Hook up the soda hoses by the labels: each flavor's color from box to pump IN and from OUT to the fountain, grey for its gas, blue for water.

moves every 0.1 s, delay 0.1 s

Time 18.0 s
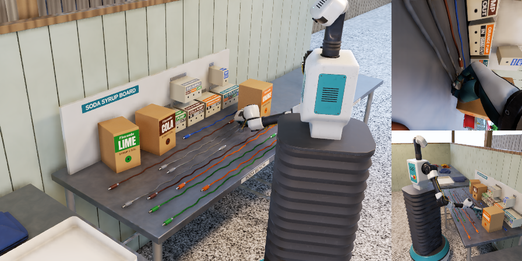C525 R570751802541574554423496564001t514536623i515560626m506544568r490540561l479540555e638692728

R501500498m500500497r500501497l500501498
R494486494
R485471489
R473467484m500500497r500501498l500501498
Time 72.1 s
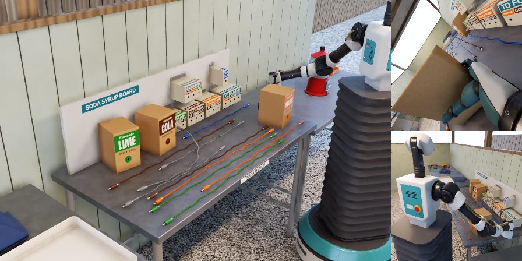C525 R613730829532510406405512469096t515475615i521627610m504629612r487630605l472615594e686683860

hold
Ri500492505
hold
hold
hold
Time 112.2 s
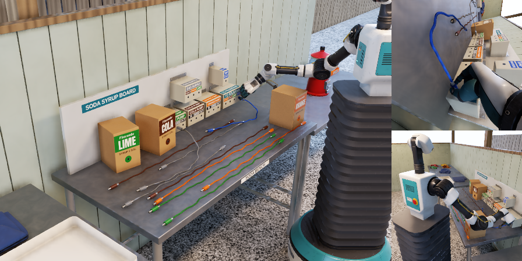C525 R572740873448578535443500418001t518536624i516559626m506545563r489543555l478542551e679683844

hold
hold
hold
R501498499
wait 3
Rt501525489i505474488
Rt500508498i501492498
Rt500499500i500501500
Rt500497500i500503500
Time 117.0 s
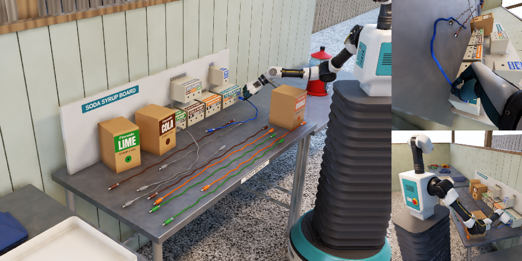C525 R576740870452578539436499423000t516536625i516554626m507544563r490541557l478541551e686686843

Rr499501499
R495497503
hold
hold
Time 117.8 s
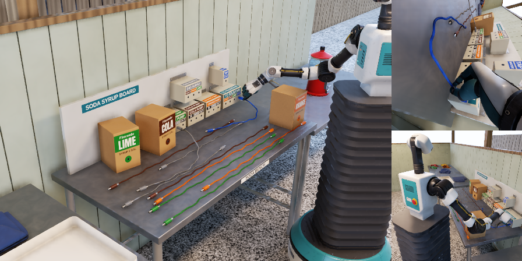C525 R575738870452578540436500423000t519537625i517551625m507545563r490542556l478542551e684686843

R491498507t497507498i501494498m500500501r500500501l501500501
R490498508m500500503r500500502l501499502
Rm500499504r500499503l501499503
hold
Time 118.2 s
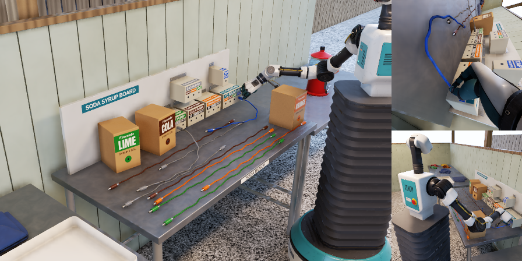C525 R574738871452579539437500423000t520538625i518549625m507545564r490542558l479541552e682685843

hold
R490498508
R489498509
R489498509m500500501r500500501l500500501
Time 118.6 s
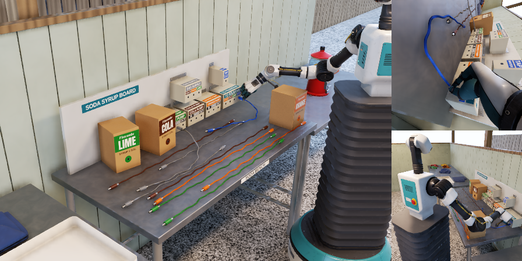C525 R573737871452578539436500423000t525538624i517549625m507544567r490542559l479541554e681685843

hold
hold
hold
R498502501
R502501499
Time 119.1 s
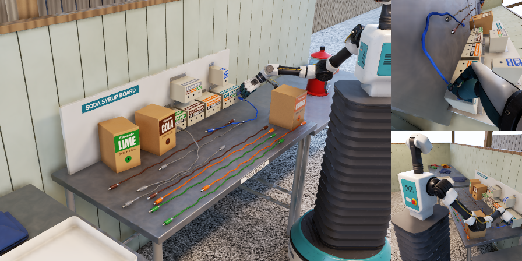C525 R573737872452578540436500423000t527539624i517550625m507544567r490542560l478541555e682685843

R502501499
hold
hold
hold
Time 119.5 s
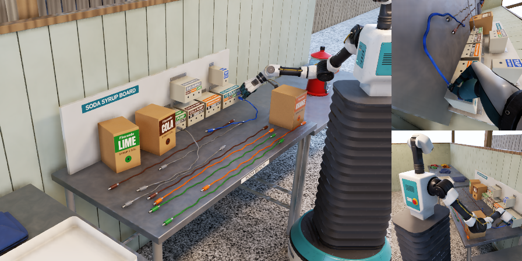C525 R574737872451578540436500423000t524540624i517551625m507544567r490542560l478541555e684685844

R500498499500500500500
hold
hold
hold
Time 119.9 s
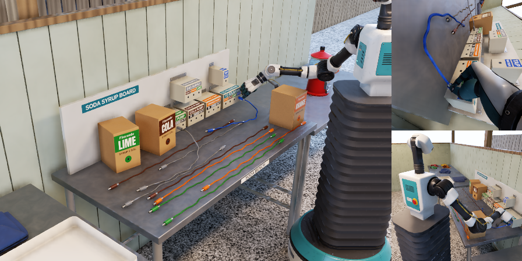C525 R574737872452578540436500423000t520541624i517551625m507544568r490542560l478541555e684685844

hold
R500498499
Rt496506498i501492497
Rt496507498
Rt496507497i502491497m500500499r500500499l501500499
Ri502491496r500500498l500500499
Rt496503498i501496498m500500501r500499500l501500500
Rt495493499i498507500m500500504r500498503l501499503
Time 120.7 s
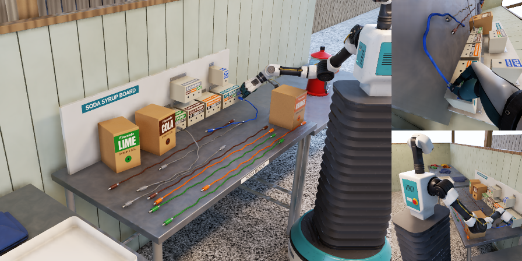C525 R574737872451578540436500423000t520541624i517550625m507544567r490542559l478541554e684685844

Rt495487501i498516501m500500506r500500504l500499503
Rt496486501i498516501m500500506r500500504
Rt499491501m500500503r500501503l500500502
Rm499500502r500500502
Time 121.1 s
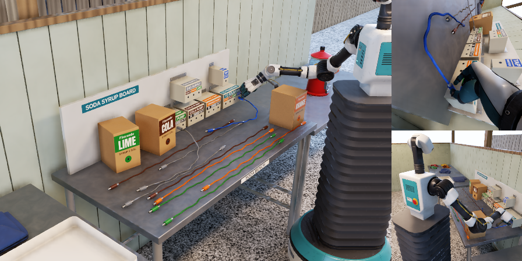C525 R574737872452578540436500423011t515528624i515565626m507544573r490541564l478540557e684685844

Rr500500502
Rt500501500r500499501l500500501
Rr500499501l500500501
R501499498
R503502497
R505506495
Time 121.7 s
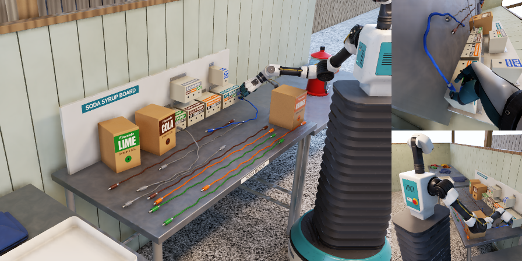C525 R574737872451578540436500423013t516527624i515567626m506544575r490540566l478540559e684685844

R507507494l501499501
R507506494
R505502496
hold
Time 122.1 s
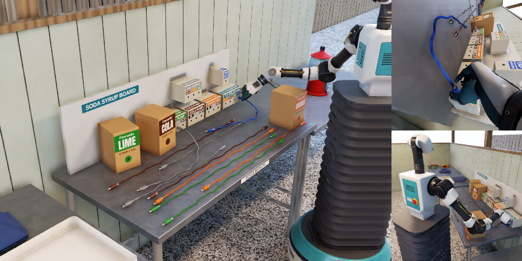C525 R576740870452578540436500423013t516528624i515567626m506544575r490540566l479539560e687687843

hold
hold
R500498499t499504500i500495500
hold
Rt499504500i500494500
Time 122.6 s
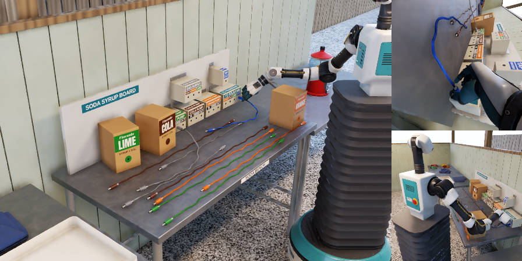C525 R576740870451578540436500423009t515530624i515564626m506544575r490540566l479539560e687687843

Rt500504500i500494500
Rt500504500i500494500
Ri501494500
Rt500504500i501494500
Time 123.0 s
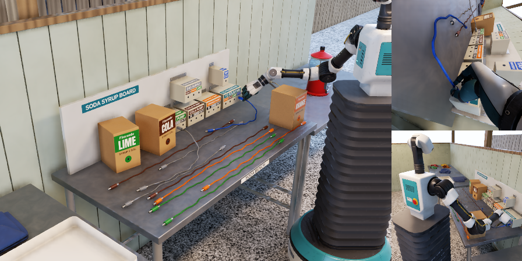C525 R576740870452578540436500423002t515534624i516558626m506544575r490540566l479539560e687687843

Rt500504500i501495499
R500497499t500504500i500499499
R500496499t500505499i501492498m500500499
R499495500t501510497i502486496m501500497r500500497l500501498
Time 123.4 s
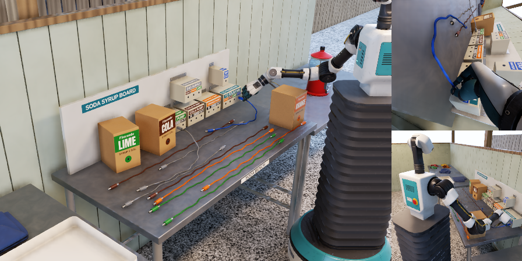C525 R576740870452578540436500423000t515536625i516556626m506544574r490540566l479539560e687687843

R498495501t501514494i503481493l501500497
R497496503t501516494i503481493m500500497r500500497l501500497
R496496504i503482493m500500497r500500497l501500497
Rm500500497r500500497
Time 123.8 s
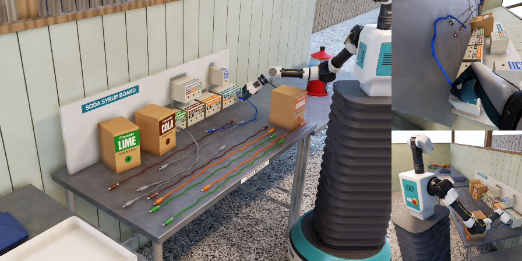C525 R576739870452578539436500423000t516535625i517553626m506544571r490540563l479539556e686686843

R496497503m500500497r500500497l500500498
Ri501482493m500500497r500500497l500500498
hold
Rm500500497r500501497l500501498
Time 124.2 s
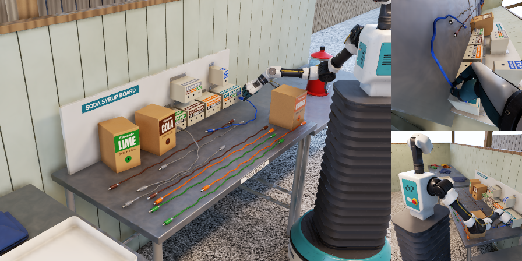C525 R576739870452578539436500423000t517535625i519552626m506544567r490540560l479539554e686686843

R495496503
R492495504m500500497l500501498
R491494505
R490494506m500501498r499501499l500501499
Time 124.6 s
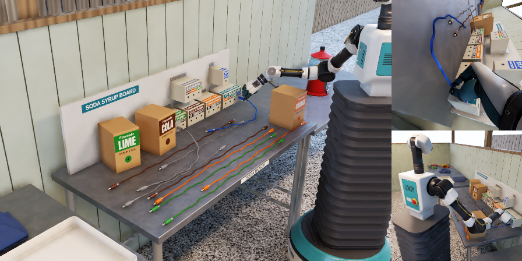C525 R575739870452579539436500423000t518534625i518552626m506544564r490541557l479540552e685686843

R489495508
R489496509
R490497508r500502499l500501500
Rt496513496i500490496m500500501r500502500
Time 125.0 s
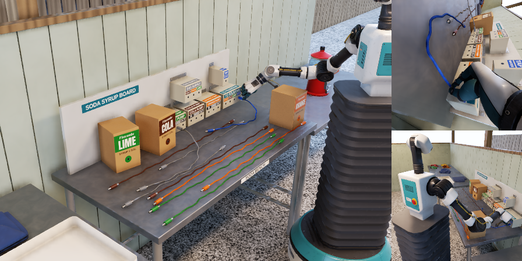C525 R574738871452579539436499423000t520534625i519550625m506545563r490542556l478541551e682685843

Rt496512497i500492497m500500503r500501502l501500501
Ri500491497m500499504r500499503l501499502
hold
Rm500500502r500499502l500499502
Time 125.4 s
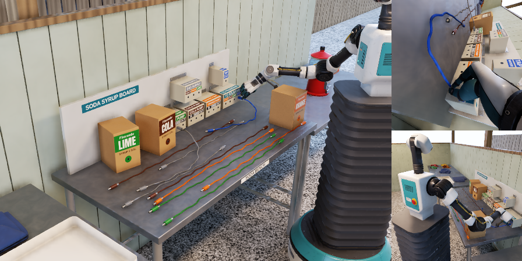C525 R573738871452579539436499423000t520534625i517550625m506544567r490542559l479541553e682685843

R494498506
R492498506
R491498507
R491498507
hold
